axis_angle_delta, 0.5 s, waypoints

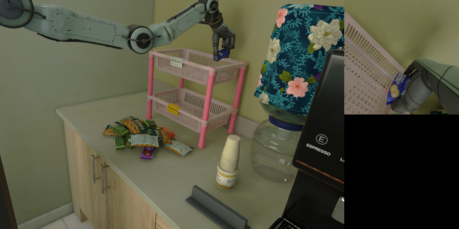R 858 -351 429, 5 -18 -98, 98 -19 8, 45, tips 19 9 149, 20 92 149, 8 54 76, -13 51 68. Base. Camera -292 -818 632, 77 49 -40, 56 -82 8

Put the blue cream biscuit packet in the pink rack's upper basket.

position: 0.8 -0.1 -8.1; rotation: -0.40 -0.76 0.50 0.2; gripper: 2.9; thumb: 0.1 1.1 0.0; index: 0.1 -1.0 -0.1; middle: 0.0 0.0 0.0; ring: 0.0 -0.1 0.0
base: 0.0 0.0 -0.1
